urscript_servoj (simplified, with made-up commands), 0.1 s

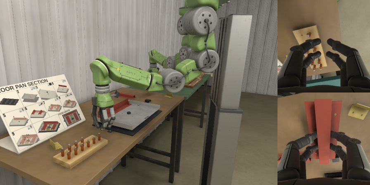R joints 58 -10 62 50 135 127 -76, 311 -567 945, 0 0 -100, -89 46 0, 23, tips 18 -19 146, 18 20 146, -18 20 146, -18 -19 146. L joints 21 -14 61 61 54 -140 -4, 464 340 971, 0 0 -100, -80 61 0, 14, tips 19 15 146, 18 -15 147, -18 -14 146, -18 14 146. Torso joints 823. Base. Camera 212 1151 1352, 12 -96 -27, -99 -13 2
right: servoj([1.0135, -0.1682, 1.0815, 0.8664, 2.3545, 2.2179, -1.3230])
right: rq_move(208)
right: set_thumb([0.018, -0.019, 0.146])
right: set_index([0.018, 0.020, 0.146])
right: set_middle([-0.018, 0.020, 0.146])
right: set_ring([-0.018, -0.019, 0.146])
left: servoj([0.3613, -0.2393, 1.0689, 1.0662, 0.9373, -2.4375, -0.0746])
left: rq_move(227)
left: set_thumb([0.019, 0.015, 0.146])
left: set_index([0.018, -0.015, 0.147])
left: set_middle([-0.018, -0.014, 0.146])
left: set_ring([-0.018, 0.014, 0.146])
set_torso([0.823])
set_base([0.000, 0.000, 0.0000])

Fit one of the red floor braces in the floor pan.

right: servoj([0.9066, -0.2559, 1.1353, 0.9487, 2.2988, 2.3025, -1.1664])
right: rq_move(237)
right: set_thumb([0.018, 0.010, 0.131])
right: set_index([0.018, -0.021, 0.122])
right: set_middle([-0.018, -0.023, 0.120])
right: set_ring([-0.018, 0.022, 0.121])
left: servoj([0.3617, -0.2381, 1.0680, 1.0655, 0.9373, -2.4369, -0.0753])
left: set_index([0.018, -0.014, 0.147])
set_base([0.000, 0.000, 0.0003])
